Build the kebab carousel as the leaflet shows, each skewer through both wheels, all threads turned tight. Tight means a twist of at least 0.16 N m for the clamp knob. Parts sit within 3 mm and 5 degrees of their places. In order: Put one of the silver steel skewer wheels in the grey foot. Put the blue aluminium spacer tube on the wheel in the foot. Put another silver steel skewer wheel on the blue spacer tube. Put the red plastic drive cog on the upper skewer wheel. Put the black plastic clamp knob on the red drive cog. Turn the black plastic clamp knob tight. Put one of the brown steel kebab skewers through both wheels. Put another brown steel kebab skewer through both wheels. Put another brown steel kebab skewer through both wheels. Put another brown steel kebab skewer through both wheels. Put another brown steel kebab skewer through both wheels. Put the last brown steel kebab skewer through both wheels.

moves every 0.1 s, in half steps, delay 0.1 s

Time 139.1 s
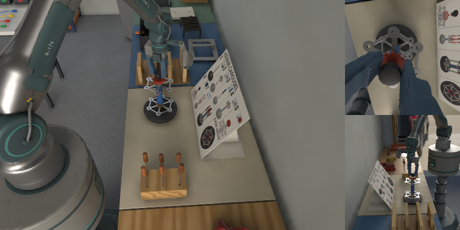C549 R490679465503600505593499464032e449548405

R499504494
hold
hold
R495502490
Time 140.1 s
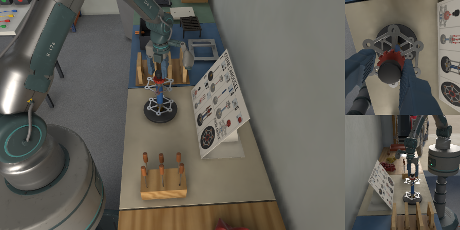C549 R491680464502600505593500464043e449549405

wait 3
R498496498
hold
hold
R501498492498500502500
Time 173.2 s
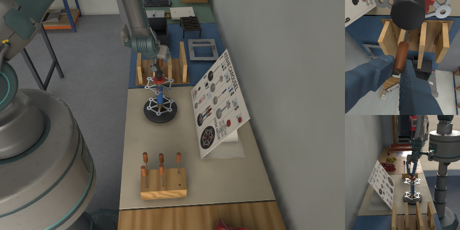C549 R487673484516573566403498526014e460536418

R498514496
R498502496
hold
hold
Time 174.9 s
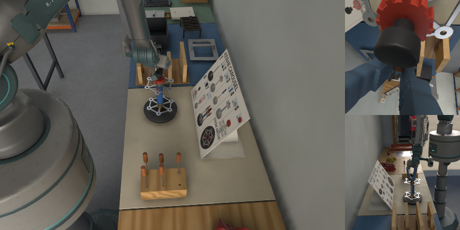C549 R487682484516573566403498526014e461543420

R498508496
R498504496
R498502498
hold
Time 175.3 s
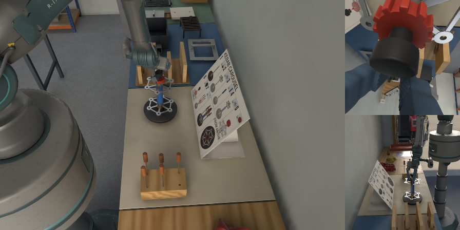C549 R487684484517573566403498526014e461544421

hold
R500500498500500500514
hold
hold
R498498498
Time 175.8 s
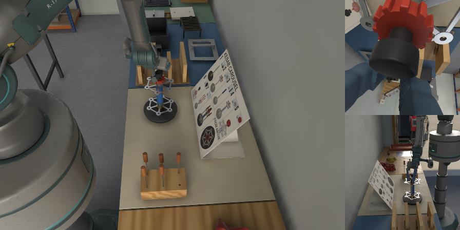C549 R487684484517573566403499526028e461545421

hold
hold
hold
hold
R495488491
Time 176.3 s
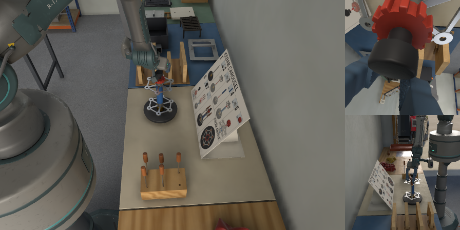C549 R487684484517573566403498526028e461544421

R489476485
R488458473
R489446465
R502438458504508498500
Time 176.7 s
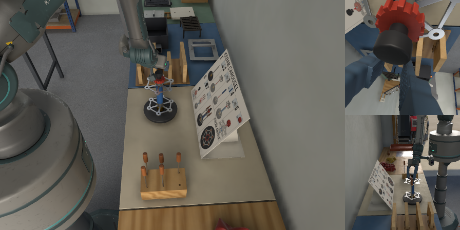C549 R485677480517573566403499526028e460537418

R516438455506518499500
R530448436508526501500
R538460413510532501500
R544476395508534501500
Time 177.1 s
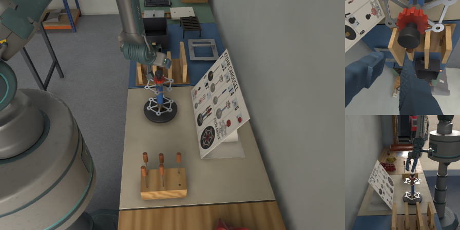C549 R490666467528570566409497542028e462527411

R544486392506532501500
R544492392504530498500
R542496391504530498500
R542500389504530498500
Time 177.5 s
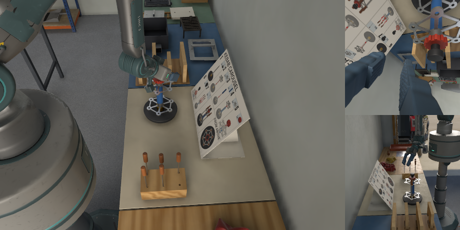C549 R499664445542567561421495561028e469526403

R540502389502530498500
R540502389502530498500
R538502389500530496500
R538504387500530496500
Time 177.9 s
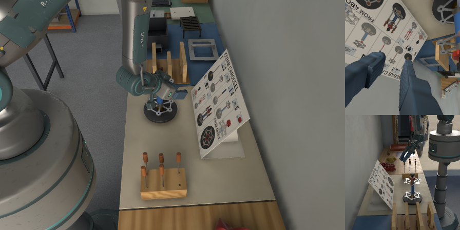C549 R508665422555565552435494576028e479528393

R534506387500530498500
R534506387500530498500
R532506386498530496500
R528506386498530496500
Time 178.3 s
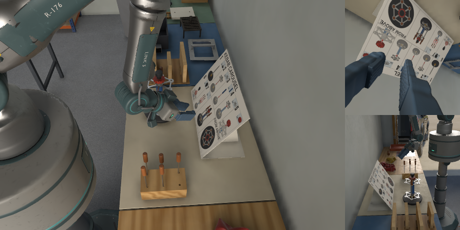C549 R515666399566564539452495588028e488532380

R526506386498530498500
R524506386498530498500
R522506386496530498500
R518508385496532498500
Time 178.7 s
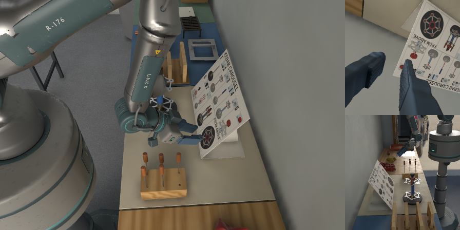C549 R521668375573564524471497596028e495535365

R516508385496532498500
R514510387496530498500
R512510387496530498500
R510512392496528498500
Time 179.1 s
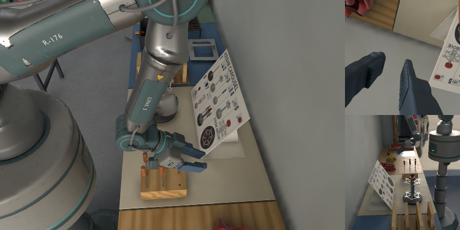C549 R524671351577563506493499600028e499539349

R507512402496526498500
R507514426496520498500
R504512452496514498500
R502506480
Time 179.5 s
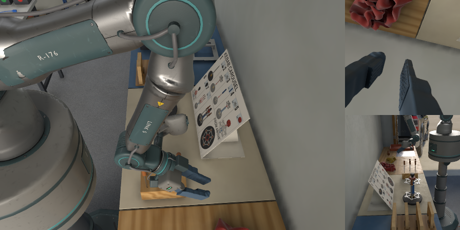C549 R526674335578562494507501600028e501543338

R499500494498504500500
hold
hold
hold
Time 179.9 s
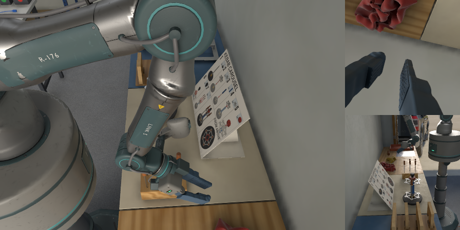C549 R527674334578562492509502600028e501543338

hold
R496498504
R495498506
hold
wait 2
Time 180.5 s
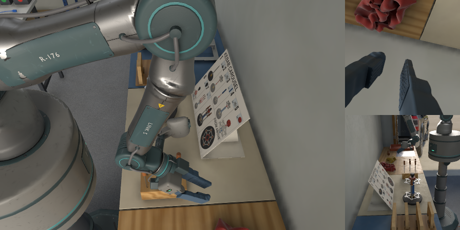C549 R526674335578562492509502600028e501543339

B500501500
R496496502 B499507500
B497516500
B495527500
B494536501
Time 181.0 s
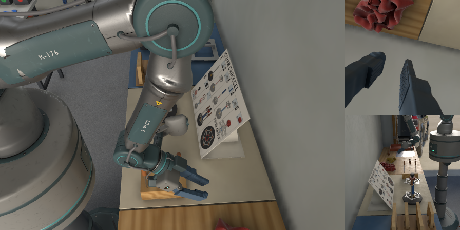C549 R523674339578562492509501600028e497543344

B493545501
B491552501
B490559501
R496498500 B489564501
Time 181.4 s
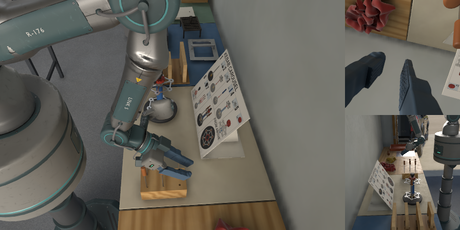C549 R511674357578562492509502600028e485543362

B489568501
B488570501
B488571501
B488570502
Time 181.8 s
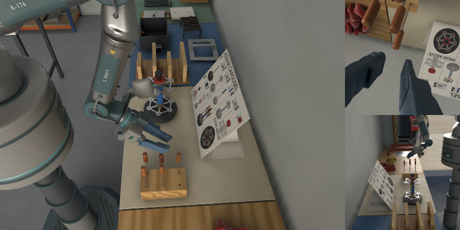C549 R494674382578562492508502600028e468543386

B489568502
B489565501
B490560501
B491553501
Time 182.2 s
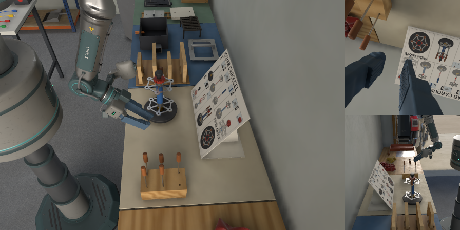C549 R478674405578562493508502600028e452543408

B493546501
B494538500
B495529500
B496519500
